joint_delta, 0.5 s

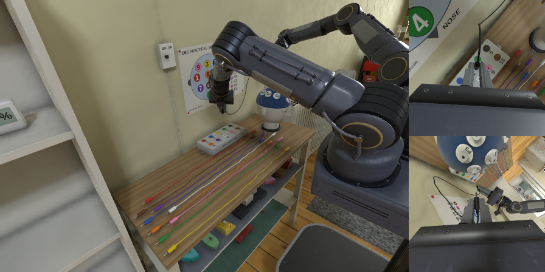R joints 28 54 18 47 18 88 -68, 611 -268 302, 4 80 -59, -77 40 50, 11. L joints 3 63 25 70 -39 35 -24, 658 15 168, 32 -36 -87, -82 -57 -7, 10. Torso joints 555. Base. Camera -1 703 577, 66 -56 -50, -68 -73 -9

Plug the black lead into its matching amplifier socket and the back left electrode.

R635551547530598505431489 L490614488472504319542490
